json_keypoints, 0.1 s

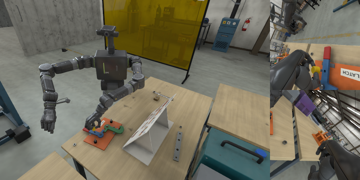R 657 -344 95, 37 -7 -93, 89 31 34, 21, tips 16 22 107, 17 72 108, 6 44 74, -10 40 66, -21 39 60. L 620 -106 55, 30 8 -95, -25 97 0, 8, tips 17 -30 107, 18 -62 108, 6 -45 63, -10 -43 56, -22 -42 51. Base. Camera 1277 63 818, -82 11 -56, 10 99 6
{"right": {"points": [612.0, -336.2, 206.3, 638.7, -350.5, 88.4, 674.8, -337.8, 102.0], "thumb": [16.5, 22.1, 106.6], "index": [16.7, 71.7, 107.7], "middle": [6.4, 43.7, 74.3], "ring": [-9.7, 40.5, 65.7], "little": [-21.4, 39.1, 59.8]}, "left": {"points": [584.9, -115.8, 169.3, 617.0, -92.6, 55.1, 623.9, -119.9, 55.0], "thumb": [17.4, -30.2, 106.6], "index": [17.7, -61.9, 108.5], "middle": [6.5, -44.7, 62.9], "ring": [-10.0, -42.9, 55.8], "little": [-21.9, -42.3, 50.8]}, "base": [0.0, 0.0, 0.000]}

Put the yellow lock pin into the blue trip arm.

{"right": {"points": [611.9, -335.8, 206.5, 638.5, -350.2, 88.6, 674.7, -337.5, 102.2], "thumb": [17.3, 21.5, 106.8], "index": [16.3, 72.1, 107.6], "middle": [6.4, 43.7, 73.7], "ring": [-9.7, 40.8, 65.3], "little": [-21.1, 39.2, 59.4]}, "left": {"points": [583.0, -114.1, 169.9, 616.1, -95.0, 55.7, 621.0, -114.3, 55.7], "thumb": [17.5, -35.5, 104.1], "index": [19.0, -53.6, 104.7], "middle": [6.5, -44.8, 62.9], "ring": [-10.1, -43.2, 55.7], "little": [-21.3, -41.5, 51.4]}, "base": [0.1, 0.1, 0.000]}
